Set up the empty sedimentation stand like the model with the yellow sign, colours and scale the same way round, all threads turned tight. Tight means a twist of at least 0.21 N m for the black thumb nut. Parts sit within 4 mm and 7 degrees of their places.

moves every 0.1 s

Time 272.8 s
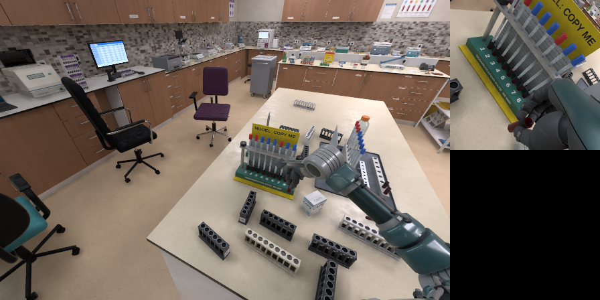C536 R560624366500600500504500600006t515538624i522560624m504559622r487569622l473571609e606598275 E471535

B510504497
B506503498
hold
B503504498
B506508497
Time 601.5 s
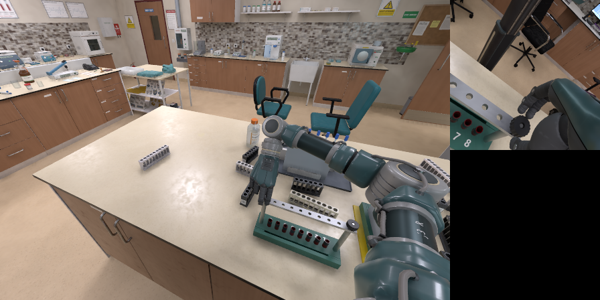C536 R533619350500600500463500407031t515524625i523570625m506570625r490541566l478539560e590571312 E471535

R499499498501502500500t500511500i500489500m500488500
Rt500503499i500499500m500499499
R499499498500501500500t501507498i500499499m500500499r500500498l501500498
R499500498500501500500t501512496i499497498m500498498r500500497
R499499498500503500500m500497498l501500497
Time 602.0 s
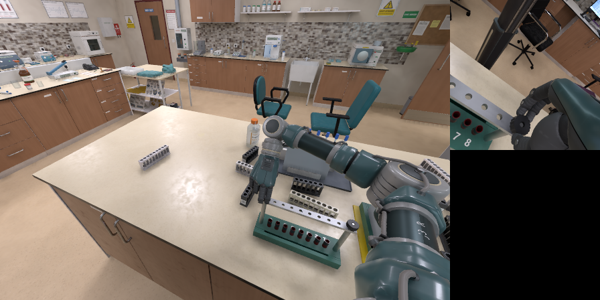C536 R533619350500600500460500408021t515529624i524566625m506564625r490540564l479540558e590571312 E471535

R499499497500509500500t501513497i499494499m500495499r500500497
R499499497500518500500t501512497i499493499m500495499r500500497l500500498
R499498497500534500500m500496499l500500498
R499498498500548500500t503512497r500500497l500500498
R500498498501555500500t504513497i499495499l500501498
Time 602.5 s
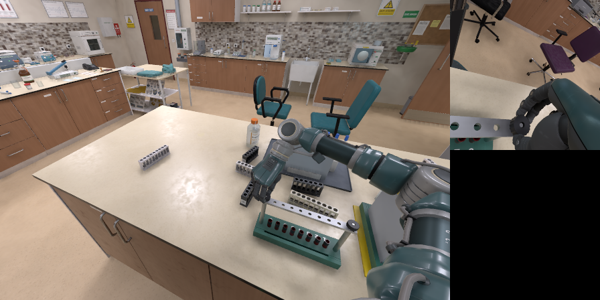C536 R533619349501600500417500444020t513529624i523564625m507562624r490540560l479540555e598567304 E471535

R500498497501557500500r500501497l500501498
R499498497501557501500
R499499498501555501500r500501498l500501498
R499499498500548501500e515480471
R499499498500541501500t505512497i500495498r499501498l500501498
